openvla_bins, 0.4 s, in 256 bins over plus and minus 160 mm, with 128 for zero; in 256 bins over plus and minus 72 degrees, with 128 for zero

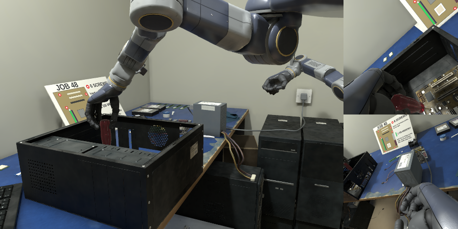R 467 -108 1235, -30 67 -68, -86 12 50, 7, tips 17 31 106, 18 63 108, 6 44 74, -10 40 66, -21 39 59. L -205 33 849, 1 99 16, 92 5 -38, 23, tips 15 -29 124, 21 -66 125, 3 -67 125, -13 -62 121, -28 -65 109. Base. Camera 411, -2 -97 -24

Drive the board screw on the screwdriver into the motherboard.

128 128 128 128 128 128 20 128 128 128 128 128 128 128 128 128 128 128 128 128 128 128 128 128 128 128 139 130 20 129 128 128 128 128 128 128 128 128 128 128 128 128 128 128 128 128 128
